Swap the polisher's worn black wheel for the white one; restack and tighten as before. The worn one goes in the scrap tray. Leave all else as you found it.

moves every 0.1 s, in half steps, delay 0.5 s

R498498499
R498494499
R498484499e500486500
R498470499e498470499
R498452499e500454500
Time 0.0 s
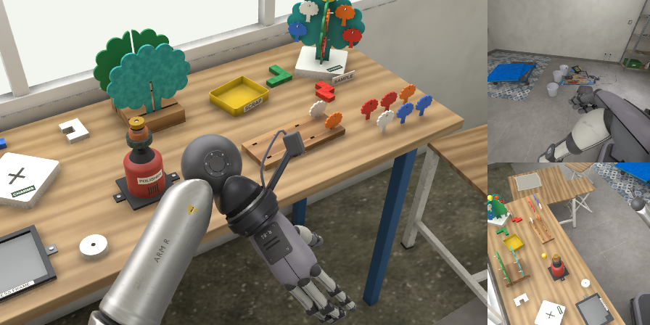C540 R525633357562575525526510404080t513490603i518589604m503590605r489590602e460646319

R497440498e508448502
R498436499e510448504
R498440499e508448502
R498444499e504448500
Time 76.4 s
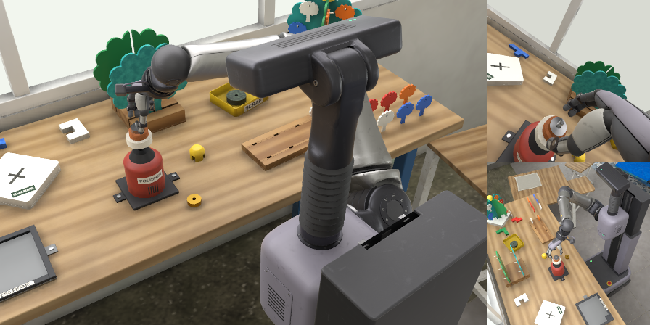C540 R443662477476597490461500592047t512510605i520569606m505569605r492534555e539626469

R551608478506504483500e513510510
R533620485505504484500e490514513
R518626490505504484500e468516513
R509624494504502486500e457518513
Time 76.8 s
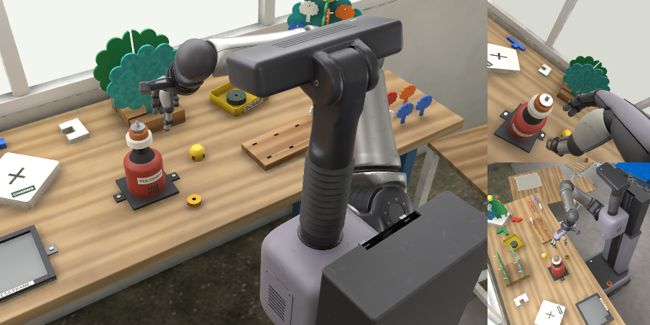C540 R459658470482598493462500593046t512510605i520568606m505569605r492534555e550622468

R503608495503502488500e453518511
R499586497504502490500e457518509
R499552497
R499524497
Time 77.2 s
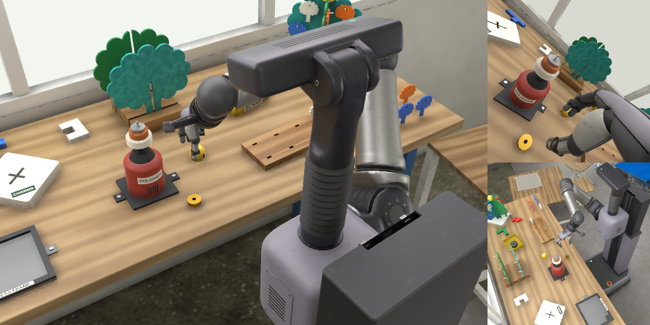C540 R471675466491600497465499594046t512510605i520568606m505569605r492534555e555623470

hold
hold
hold
R492516498t500502500i500498500m500498500
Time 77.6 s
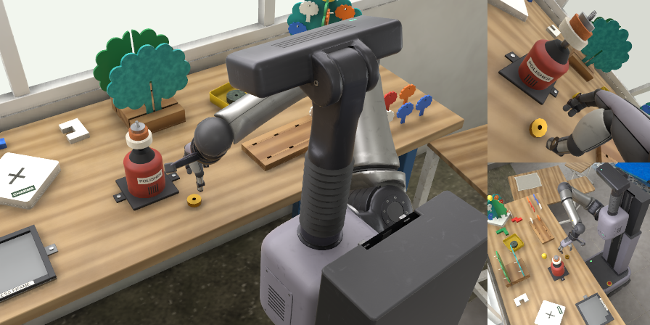C540 R472696465499600500466500594046t512510605i520568606m505569605r492534555e546627472

R485532498t500504499
R485544498t500502500
R492544498t500505499i500498499m500497499
R498538499t500499500i500500499m500499500
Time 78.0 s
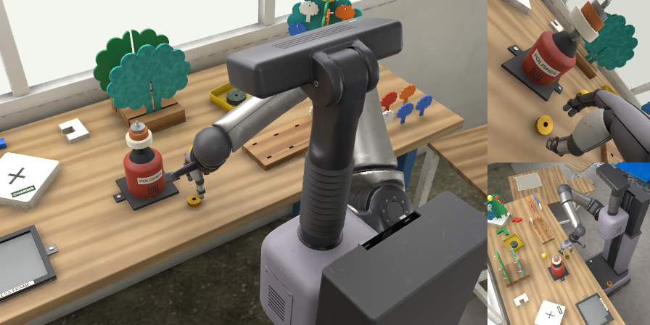C540 R472698465500600500467500594046t512510605i520568606m505569605r492534555e545627472

R501530498t500499500
R499518497i500501500
R499508497t500499500
hold
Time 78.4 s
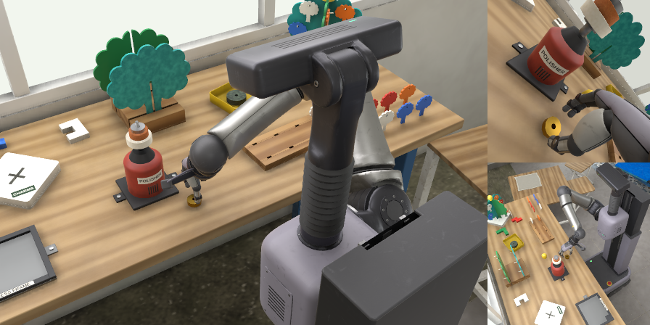C540 R470703465500600500467500594042t513512604i520567606m505567605r492534555e542628472

hold
hold
hold
R500500500
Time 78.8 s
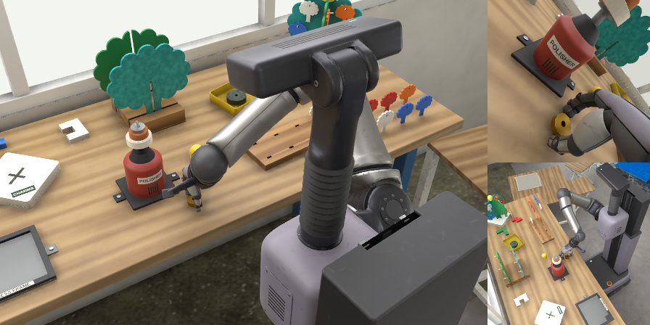C540 R470708465500600500467500594042t512512604i520566605m505566605r492534555e539630473

Rm500501500
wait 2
Rt500509500i500492500m500492500
Rt500512500i500488500m500488500
Rt500512500i500488500m500488500
Rt500503500i500501500m500500499
Rt501509498i500498499m500499499r500500498
Rt501514496i499495498m500497498
R498494499500496500500m500495498r500500497
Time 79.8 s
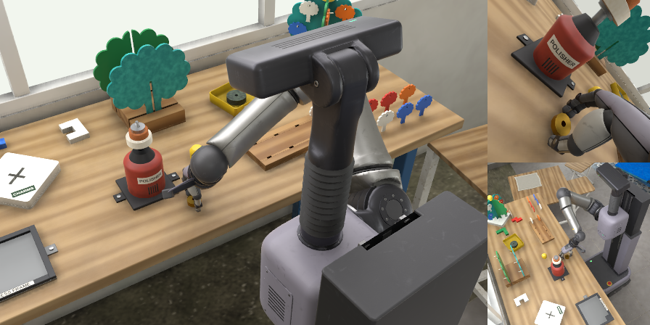C540 R470708465500600500467500594036t512515604i520563605m505564605r492534555e539630473

R498480499500488500500t501512497i499491498m500493498
R498458499500480500500t501507499i499493499m500495499r500500498e535494505
R501436498500470500500r500500498e553490505
R501418498500462500500t501508498m500496499r500500498e565488505
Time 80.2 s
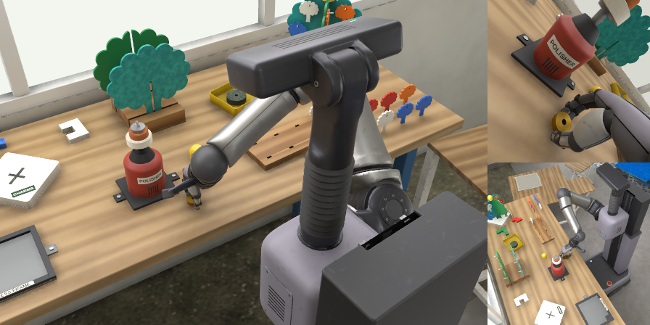C540 R470708465500600500467500594025t512521604i520559605m505558605r492534554e539630473

R501408498500456500500t501511498r500500498e569490502
R498404499502454501500t502513497m500496499r500500498e566494500
R497406501500454500500t502514496i499493498m500495498r500501498e558500501
R494408501500454500500e548504501
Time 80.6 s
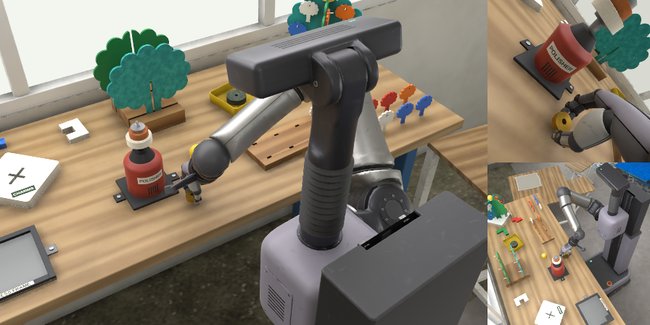C540 R470704465500600500459500591024t512521604i520558605m505557605r492534552e542630473

R492412502500454500500i499492498r500501499e537506504
R486418503500454500500r500501499e526508504
R483422504500454500500e515510507
R479428508500454500500
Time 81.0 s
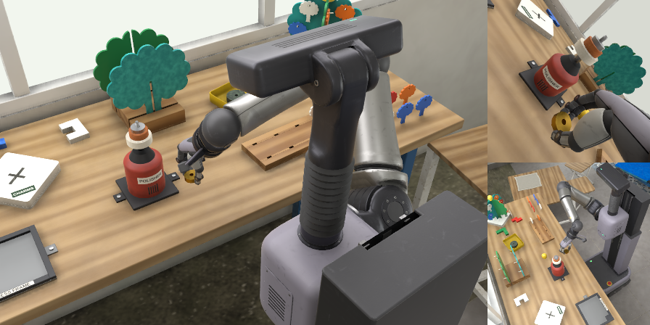C540 R470688465500600500437500578023t512521605i520558605m505557605r492534549e553628474

R473434509502454501500
R467442512502454501500
R458450514500452500500
R451458519500452500500
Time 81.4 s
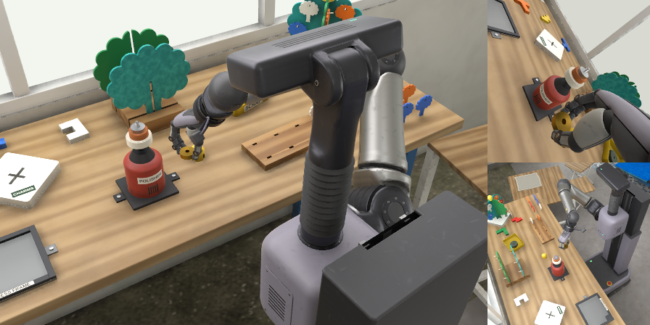C540 R469674466500600500419500558023t513521604i520558605m505557605r492535548e561629474

R440470524500454500500
R431482528503454499500
R422494532503454499500e413530508
R423506530502456501500e411536507
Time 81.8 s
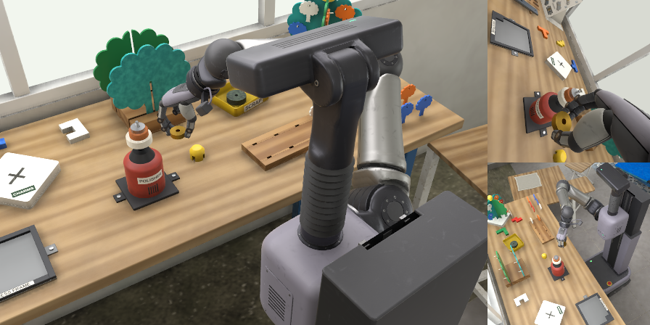C540 R464662468499600500406500533023t513521604i520558605m505557605r492536547e560630476

R429520527500462500500
R448522520500474500500
R471514508502486501500
R490504501
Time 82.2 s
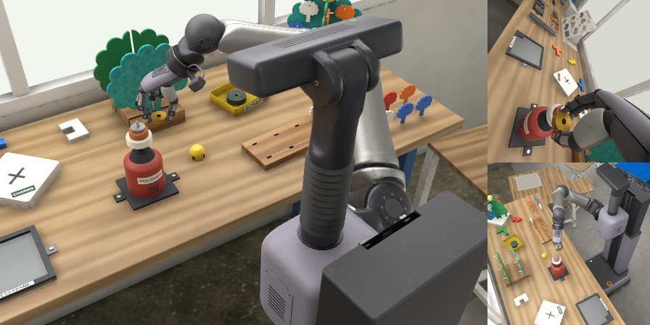C540 R454657473500600500400500506023t513521604i520558605m505557605r492536547e550633477

hold
hold
hold
R501500498
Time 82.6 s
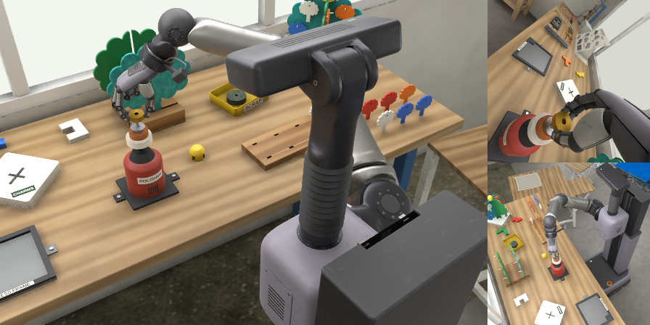C540 R442660477501600500401501485023t513521604i520558605m505557605r492536547e536639478

R504500498
R506502499
R504504498
R502508497
R499510497
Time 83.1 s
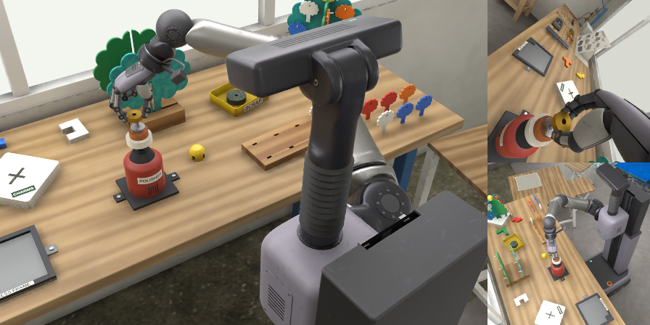C540 R442661478500600500401500483023t513521604i520558605m505557605r492536547e535639478

R499510497
R499508497
R499506497
Rt501512497
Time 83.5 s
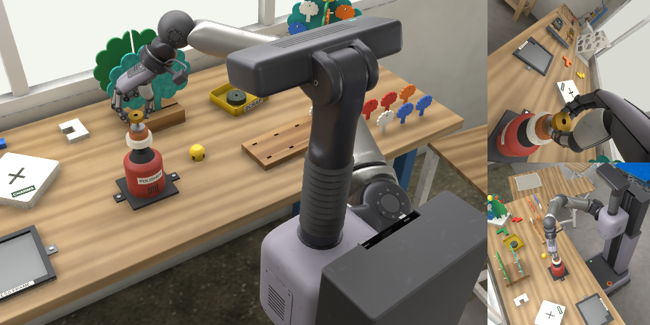C540 R443661478500600500401500484023t513521604i520558605m505557605r492536547e535639478

hold
hold
Rt500506498i499496499m500498499
Rt500501500i500500501m500500501
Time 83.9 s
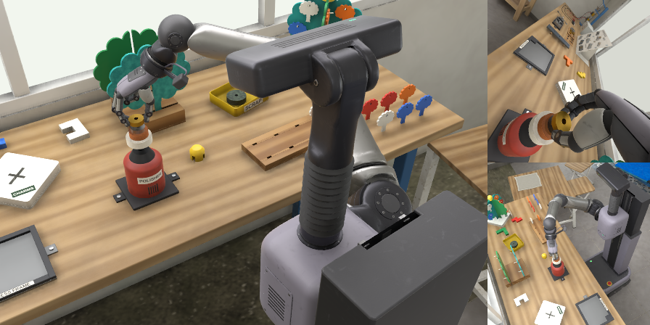C540 R442663478500600500401500484023t513521604i520558605m505557605r492536547e536640479

Rt500499500i500502500m500502500
R501500498t500498500i500503500m500503500
Rt500497500i500504500m500504500
Rt500492500i500508500m500508500r500499502
Rt500492500m500508500r500499504
Rm500506500r500499504
Rr500499505
Rr500499504
R489500491
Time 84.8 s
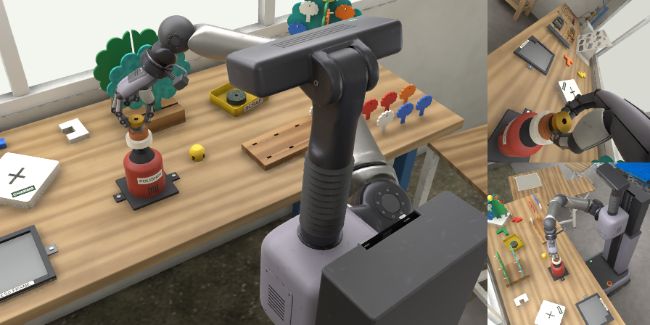C540 R442664478500600500401500484029t513519604i520561605m506559605r492536547e536640479

R471502478r500500502
R459502470
R460502473
R465500481
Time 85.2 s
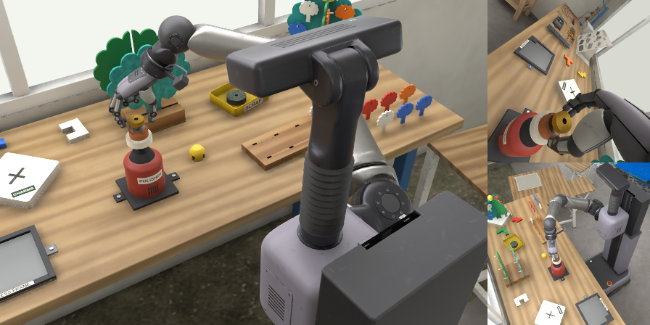C540 R443664478500600500401500484043t513511604i520568606m506567605r492534552e536640479

R465500492t501511501
R466502505t498514500
R471502520t495516500
R483502532t492516500
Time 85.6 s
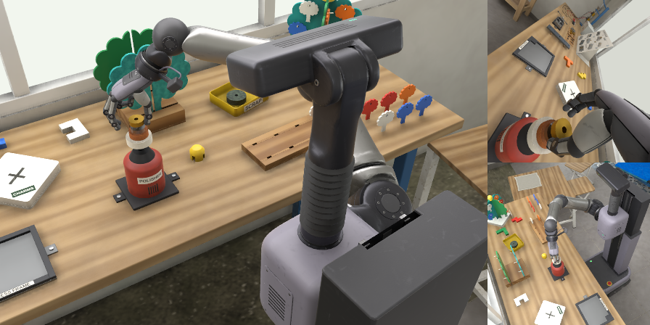C540 R438664475500600500401500484051t512504604i520568606m506567605r492534555e531640477

R495504539
R510506537t488503499
R523504528t488497500e514512516
R529502513t491492500
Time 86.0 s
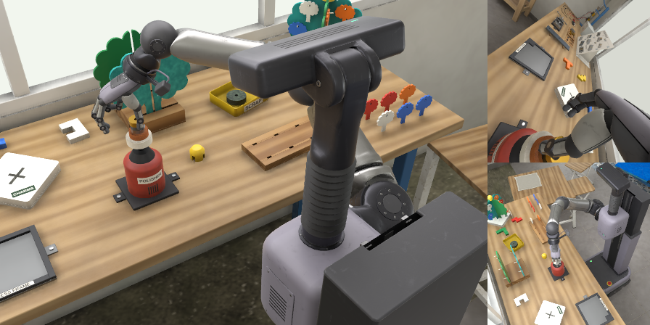C540 R434664473500600500401500484052t520503604i520568606m506567605r492534555e528640475

R532502501t494489501
R529500487t499488501
R522500479t502488501
R511498471t505490500
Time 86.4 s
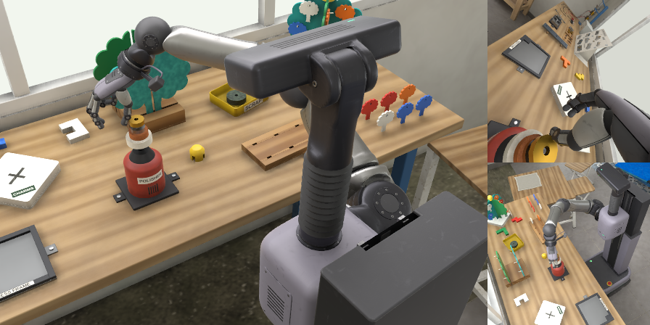C540 R432664477500600500401500484032t515523604i520568606m506567605r492534555e525640474

R499498467t507492500
R487498468t510496501
R476498474t512501501
R468498483t512505501
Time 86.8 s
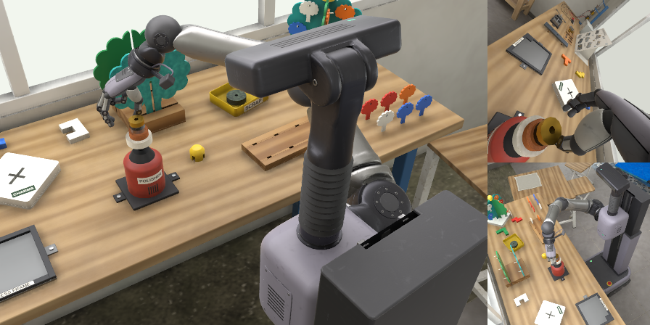C540 R437664479500600500401500484038t504517604i520568606m506567605r492534555e530641477

R464500494t510511501
R467500508t504515500
R475502525t498517500
R491502534t495517500
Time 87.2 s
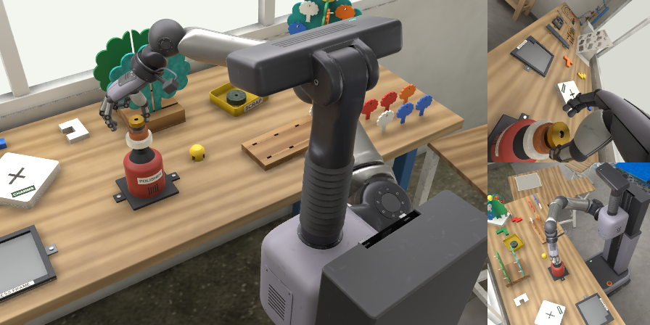C540 R438664475500600500401500484054t506501604i520568606m506567605r492534555e531640476

R505504538t492511499
R518504532t489504500
R528506524t488497501
R533506511t488490502
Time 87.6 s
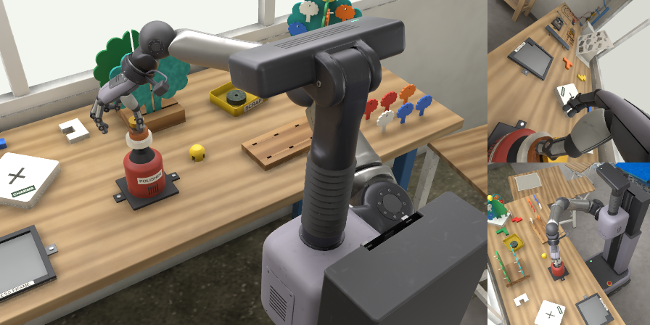C540 R433664473500600500401500484054t524501604i520568606m506567605r492534555e527640475

R534506498t486484503
R530506486t490478503e528504515
R521504473t495474503
R508500467t502478501
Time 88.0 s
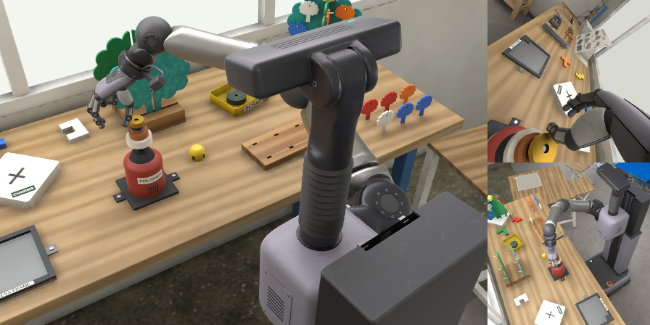C540 R432664478500600500401500484030t523525602i520568606m506567605r492534555e526641474

R492498467t507485500
R479498473t510493501
R473500483t511499501
R469498493t511505502
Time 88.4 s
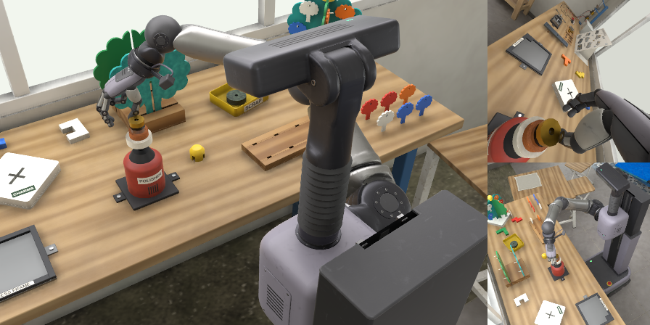C540 R437664479500600500401500484031t504523602i520568606m506567605r492534555e530640477

R467500503t508511501
R470502514t503516501
R481502528t497520500
R495502535t491520500
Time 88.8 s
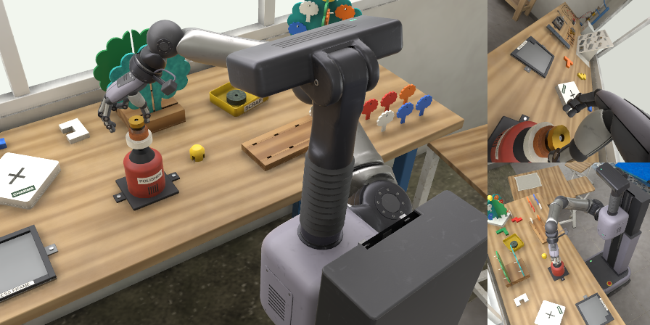C540 R437665475500600500401500484057t504498603i520568606m506567605r492534555e531640477

R509504539t487516500
R522504532t483509500
R532506520t485499501
R542506507t486491501
